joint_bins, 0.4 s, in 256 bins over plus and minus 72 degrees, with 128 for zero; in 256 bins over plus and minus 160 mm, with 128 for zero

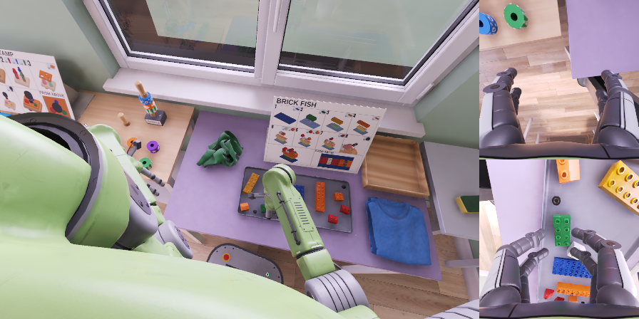R joints -36 -26 56 54 31 -105 46, 352 -10 59, -2 -5 -100, 92 38 -4, 38, tips 18 -27 147, 18 27 147, -18 26 147, -18 -26 147. L joints 58 -47 74 77 48 -131 80, 234 445 197, 0 0 -100, 0 -100 0, 126, tips 18 74 147, 18 -74 147, -18 -74 147, -18 74 147. Torso joints 831. Base. Camera 91 24 898, 43 16 -89, 35 -94 0

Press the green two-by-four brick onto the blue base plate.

130 130 125 128 128 134 124 76 128 128 128 128 128 128 128 128 128 128 128 128 128 128 128 128 128 128 128 255 128 128 128 128 128 128 128 128 128 128 128 128 128 128 128 128
